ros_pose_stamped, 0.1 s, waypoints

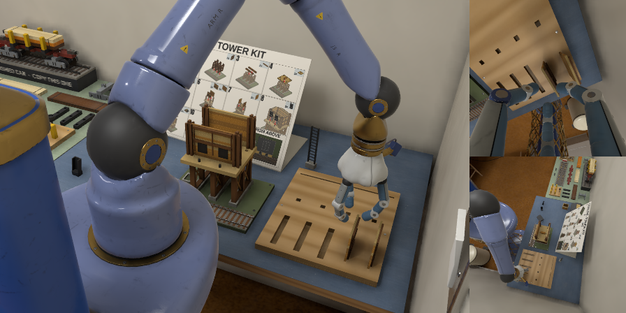R 368 -291 107, 0 1 -100, -86 -52 -1, 34, tips 0 -25 147, 21 12 147, -22 13 146. Base. Camera -407 -372 733, 76 33 -56, 41 -91 1
pose: {position: {x: 0.3677, y: -0.2913, z: 0.1072}, orientation: {x: -0.871, y: 0.492, z: 0.001, w: 0.006}}
gripper: {position: 0.0337}
thumb: {thumb_x: 0.0000, thumb_y: -0.0248, thumb_z: 0.1466}
index: {index_x: 0.0214, index_y: 0.0123, index_z: 0.1467}
middle: {middle_x: -0.0218, middle_y: 0.0125, middle_z: 0.1465}
base: {forward: 0.0000, left: 0.0000, turn_left: 0.000}

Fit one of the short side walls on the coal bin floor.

pose: {position: {x: 0.3673, y: -0.2956, z: 0.1053}, orientation: {x: -0.868, y: 0.496, z: -0.002, w: 0.003}}
gripper: {position: 0.0338}
index: {index_x: 0.0214, index_y: 0.0124, index_z: 0.1467}
middle: {middle_x: -0.0219, middle_y: 0.0125, middle_z: 0.1464}
base: {forward: -0.0002, left: -0.0001, turn_left: 0.000}
